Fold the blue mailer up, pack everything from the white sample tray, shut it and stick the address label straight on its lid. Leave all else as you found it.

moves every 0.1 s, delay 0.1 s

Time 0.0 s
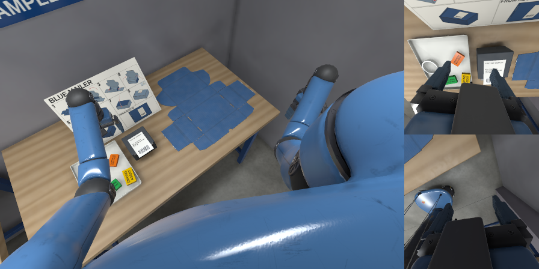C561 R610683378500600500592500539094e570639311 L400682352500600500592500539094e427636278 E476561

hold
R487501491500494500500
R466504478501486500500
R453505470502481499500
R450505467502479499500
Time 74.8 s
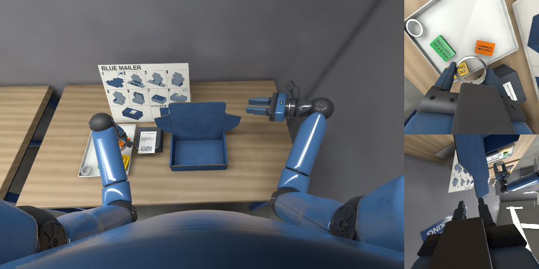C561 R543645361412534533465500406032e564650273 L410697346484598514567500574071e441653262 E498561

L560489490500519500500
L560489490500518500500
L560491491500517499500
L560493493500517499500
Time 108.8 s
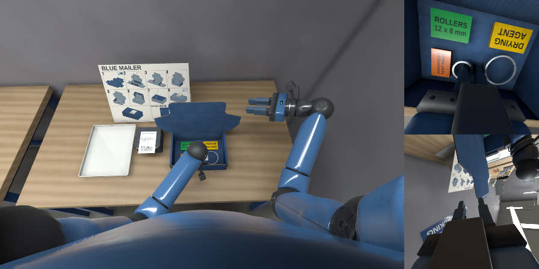C561 R543645361412534533465500406032e564650273 L495719334500598521600500502020e451653256 E498561

hold
L500479499
L500456498
L500447497
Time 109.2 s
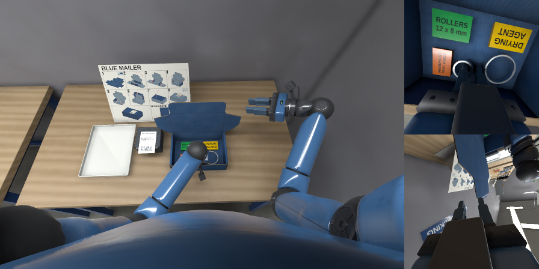C561 R543645361412534533465500406032e563650273 L495712334500598521600500502020e451653255 E498561

L496449497500499499540
L478458497500491494500
L458469498500483487500
L447479502499479482500
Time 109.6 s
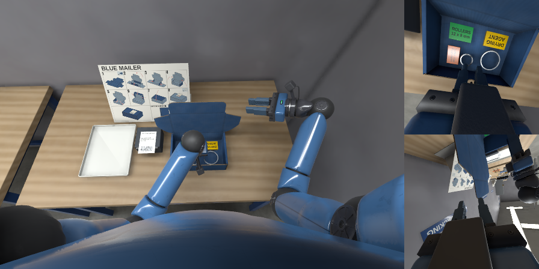C561 R543645361412534533465500406032e563650273 L489693333505597522599493511020e447654251 E498561

L443485508497477479500
L443489512495476477500
L446491513495477477500
L450491515494476476500
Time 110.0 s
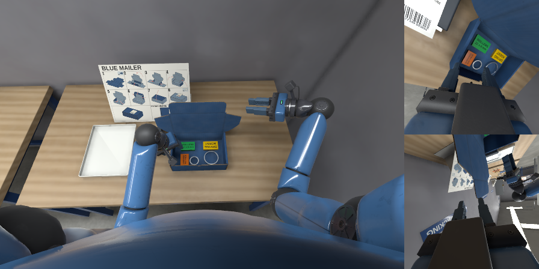C561 R543645361412534533465500406032e564650273 L465686337529593522582464544060e445654248 E498561

L454491517491476476500
L463491518488477475500
L473491519486477475500
L480490521485478475500
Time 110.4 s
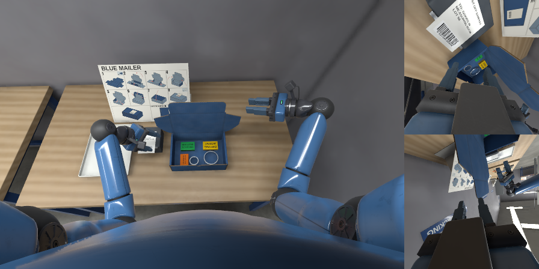C561 R543645361412534533465500406032e563650273 L446682345555580524542449575060e440653259 E498561

R498500500500499500500 L484490524484478476500
R490501502500493500500 L487490533480479478500
R480503504500487500500 L491491543478481480500
R476504506500484500500 L496492553476483484500
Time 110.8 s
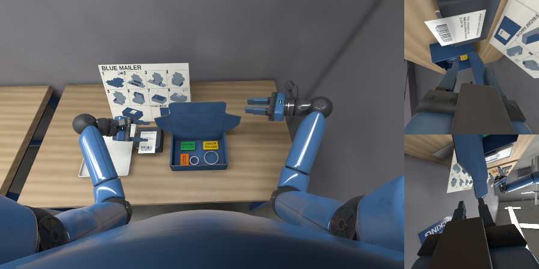C561 R540645362410534527472500404032e564649278 L440678358573564524498466594060e431648276 E498561

R476504506500483500500 L503495555476486487500
R477504505500484500500 L524501541483489492500
R479503504500485500500 L541507522491493496500
R488501500500491500500 L532506507497496499500
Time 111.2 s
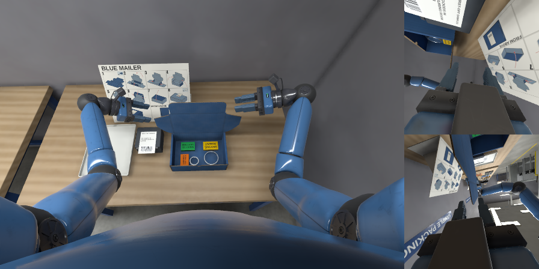C561 R530647364406534503497500400032e564644288 L447677377579557520476498597060e430641290 E498561

R497499498
R500499498500500500500
L499500499500500500500
hold
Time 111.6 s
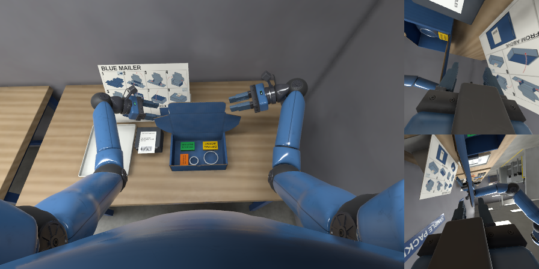C561 R527647365406534498502500400032e563644290 L451678379579557522474500596060e430641291 E498561

L500501501
hold
hold
R502499498 L501499498
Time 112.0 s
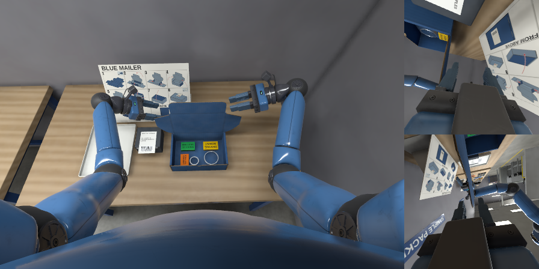C561 R527648364406534498502500400032e563644289 L452678378579557521474500596060e431641290 E498561

L501499498
R501499499
R500499500
hold
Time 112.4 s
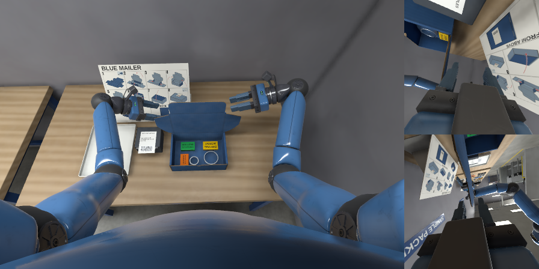C561 R528647364406534498502500400032e563644290 L452678378579557521474500597060e431642290 E498561

hold
R485505499
R470511499
R468511499
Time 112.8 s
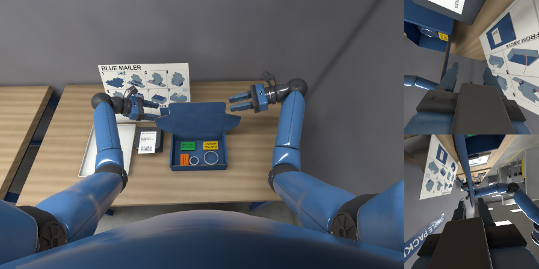C561 R523649364406534498502500400032e560645288 L452678378579557521474500597060e430642290 E498561

R474508500500500500468
R486505500
R497502500
hold
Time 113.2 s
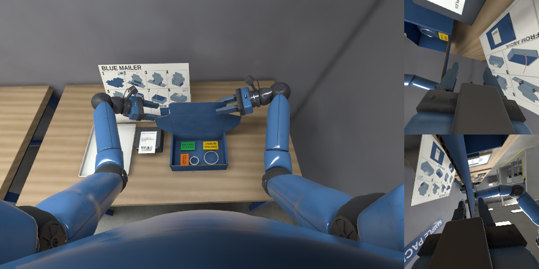C561 R514652364406534498502499400031e559645287 L452678378579557521474500597060e431642290 E498561

hold
hold
hold
hold
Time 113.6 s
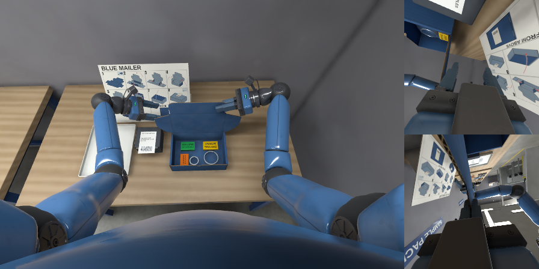C561 R514652364406534498502500400007e558645287 L452678378579557521474500597060e430642290 E498561

R499500498503500500500 L500500500
R500501493520500500500
R500502488538500501500
R500505485548500501500
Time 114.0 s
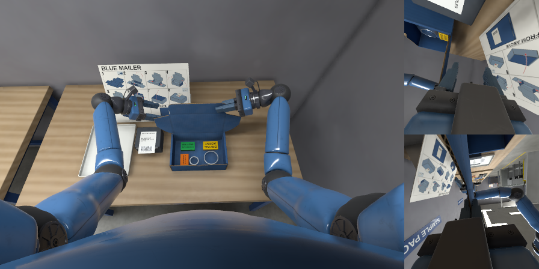C561 R514652362406533505502520402007e557649279 L452678378579557521474500597060e431642290 E498561

R500508485553500501500
R501511488552500501500
R500513492550501501500 L500500501
R500514495548501501500
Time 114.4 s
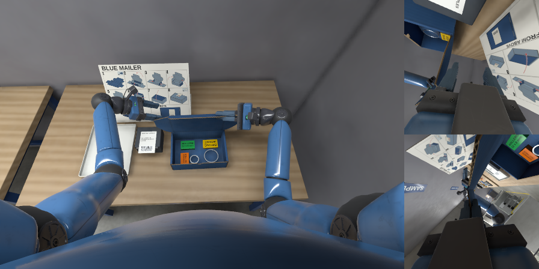C561 R514656357405519526501583444007e555653262 L452678379579557521474500597060e431642291 E498561

R500514498545501501500
R500514499544501501500
R500514501544501501500
R499514503543501500500
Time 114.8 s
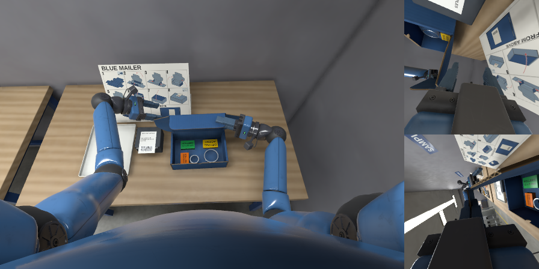C561 R515662355405496532499599510007e555653260 L452678379579557521474500597060e431642290 E498561

R499513505542501500500 L500500493500504500500
R499512507542500500500 L500500480500511500500
R500509507532500500500 L503499473500515500500
R500504503514500499500 L507498473500515500500
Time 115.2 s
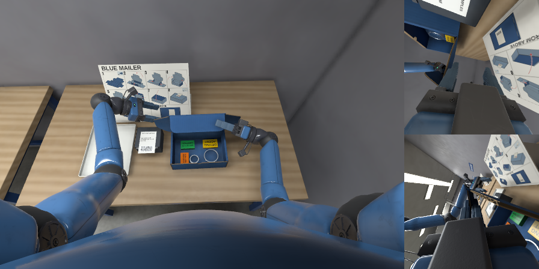C561 R514667357406476524498574567007e557651272 L452678373581557513484500599060e430642290 E498561

R500499499493500499500 L512498476500512500500
R500493495471501499500 L516498480
R500489492458502498500 L518497483
R500487493455502499500 L520497487
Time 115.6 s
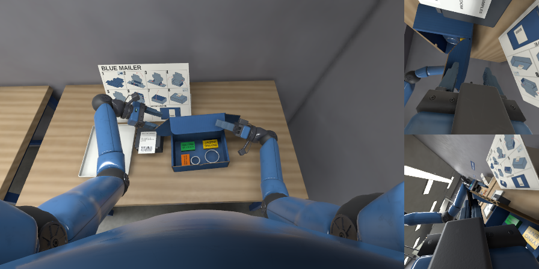C561 R515666356405484527499587549007e556653263 L457678363582558502498499600060e433645284 E498561

R499486496456501500500 L521497491
R499489499465501499500 L521498496499500499496
R499495500482501500500 L521498500
R499498500495501500500 L522498502500500499490
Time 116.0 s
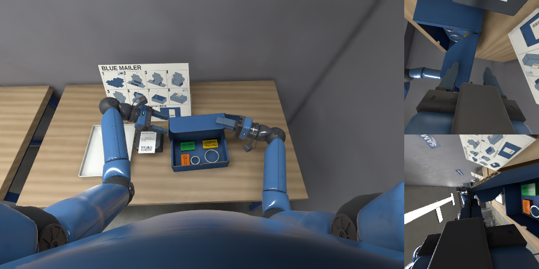C561 R515661355405502532501600495007e555653258 L465677360582558501498500600060e437647282 E498561

L521499504
R499500499 L517499506500499500460
L510499507500499500460
L505500506500500500464
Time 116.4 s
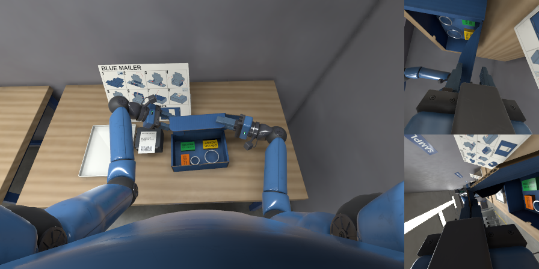C561 R515661355406503533501600493007e554654258 L473676362582558501498500600029e439646283 E498561

hold
L501500501
hold
hold
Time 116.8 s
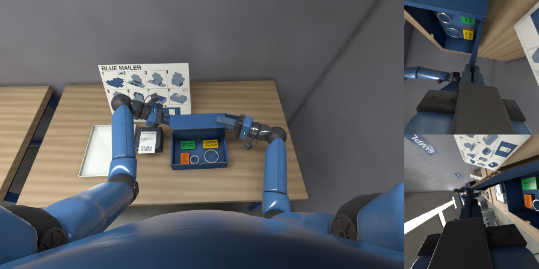C561 R515661355406503534501600493007e554654257 L474676363582558501500499600009e439646283 E498561

R499500498500499500519
hold
hold
hold
hold
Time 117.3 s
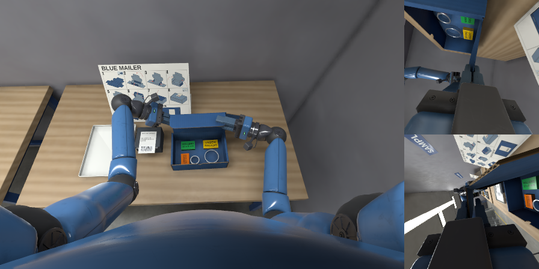C561 R514661355406503533501600493026e554654257 L474676363582557501499500600008e439646284 E498561

hold
R512500499498500500500
R537500496494500500500
R551502498485503499534
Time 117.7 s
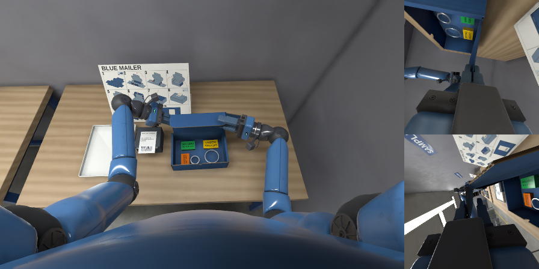C561 R522661354406504533501599489026e556653258 L474676363582557501499500600008e439646284 E498561

R546507505471507498500
R535509510461511498500
R528510512457513497500
R524510512457513497500 L500500500500499500500
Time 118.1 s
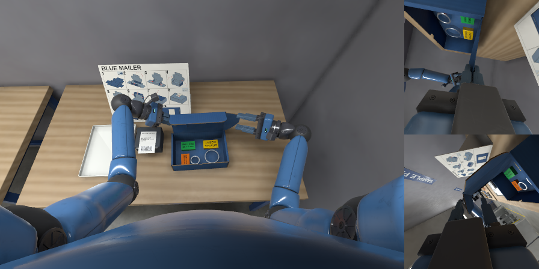C561 R538665357411526538498579439057e558653262 L474676363582557501499500600008e439646283 E498561

R523510512457513497500
R523511515457513497500
R522512522458512497500
R515512532464509498500
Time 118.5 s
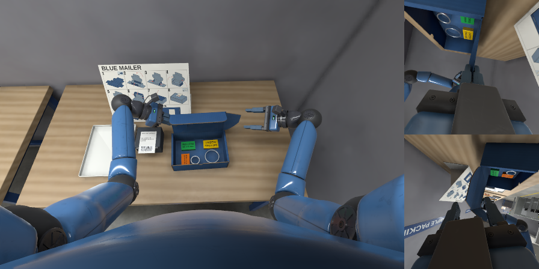C561 R549669365419552528484527405060e564649276 L474676363582557501499500600008e439646283 E498561

R505513545476505500500 L500500501
R491514546486502501500
R470516529493501500500
R463515508497498500500
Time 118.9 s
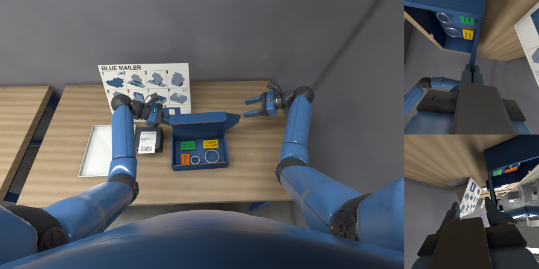C561 R544676381420558517480500402060e567640295 L474676362582557501499500600008e439646283 E498561

R478508487500492500500
R494501476501488500500
R496499473501485500500
R491498473500485500500
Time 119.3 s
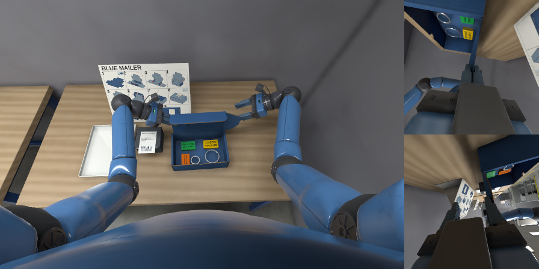C561 R538678374418558503496500400059e565641295 L474676363582557501499500600008e439646284 E498561

R485498475500491500500
R478498477
R473497482
R471496488500500501491
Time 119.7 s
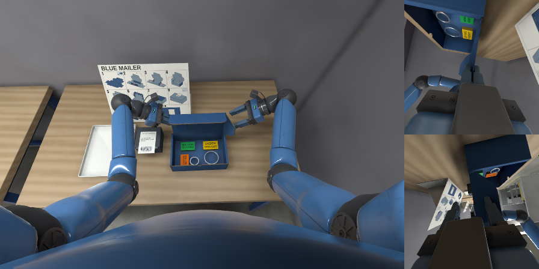C561 R530677364419558497504500400059e561645288 L474676363582557500500500600008e439646284 E498561

R475496494
R480498496499500501485
R485498496
R490498494502501501500 L502501499502499500500
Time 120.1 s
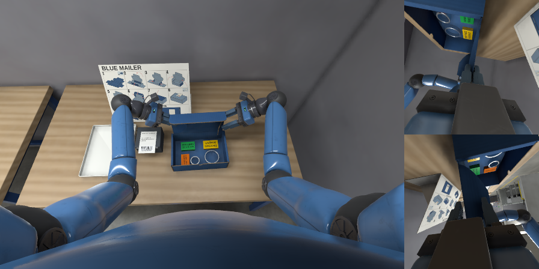C561 R521676362418558496505500400045e558646285 L474676363582557501498500600008e439646283 E498561

R495501490509501501500 L501501495506500501500
R498504485515498500500 L501502490511499501500
R499506482520494500500 L502504485517499501500
R500508481522489499500 L502506482521499501500
